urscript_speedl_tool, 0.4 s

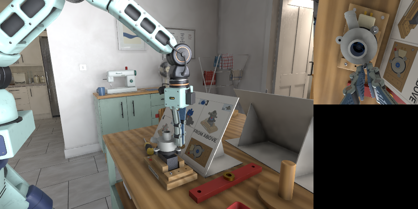R 69 240 564, 0 100 0, 56 0 83, 7. Base. Camera 374, -1 20 98, 100 4 0

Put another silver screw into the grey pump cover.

speedl(in_tool([-0.002, 0.001, 0.013, 0.00, 0.00, 0.00]), a=5)
rq_move(254)
set_base([0.000, 0.000, 0.000])
